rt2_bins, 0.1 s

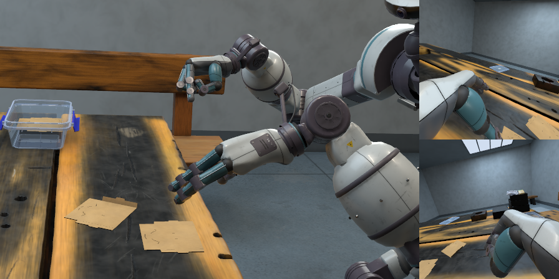R 682 -231 979, 36 64 -68, 93 -27 23, 0, tips 30 55 100, 26 59 153, 9 55 93. L 760 318 952, 51 -45 -73, -74 -66 -11, 119, tips 21 14 152, 30 -130 154, 6 -130 154. Camera 1005 1367 1373, -22 -93 -30, -97 21 8

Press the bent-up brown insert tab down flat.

0 140 144 121 117 120 139 255 128 128 128 128 129 128 128 128 128 141 113 125 140 127 112 0 128 128 128 128 128 128 128 128 128
